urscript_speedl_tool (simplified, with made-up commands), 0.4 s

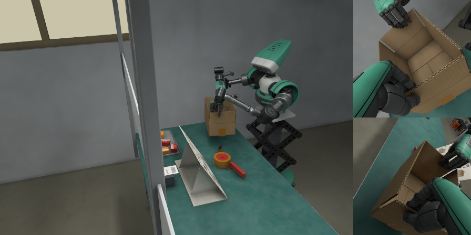R 316 758 1797, -1 100 0, 2 0 -100, 0, tips 17 36 125, 24 49 125, 4 51 125, -13 51 122, -27 50 109. L 251 762 1531, -1 100 1, 3 1 -100, 0, tips 15 -37 124, 21 -50 125, 4 -50 125, -12 -51 121, -28 -50 109. Base. Camera 1021, -2 45 89, 100 5 0

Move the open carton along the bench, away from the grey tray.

right: speedl(in_tool([0.000, 0.000, 0.000, 0.00, 0.00, 0.00]), a=5)
right: rq_move(255)
right: set_thumb([0.000, 0.000, 0.000])
right: set_index([0.001, 0.007, 0.005])
right: set_middle([0.000, 0.000, 0.000])
right: set_ring([0.000, 0.000, 0.000])
right: set_little([0.000, 0.000, 0.000])
left: speedl(in_tool([0.000, 0.000, 0.000, 0.00, 0.00, 0.00]), a=5)
left: rq_move(254)
left: set_thumb([0.000, 0.000, 0.000])
left: set_index([0.000, 0.000, 0.000])
left: set_middle([0.000, 0.000, 0.000])
left: set_ring([0.000, 0.000, 0.000])
left: set_little([0.000, 0.000, 0.000])
set_base([0.014, 0.025, 0.165])
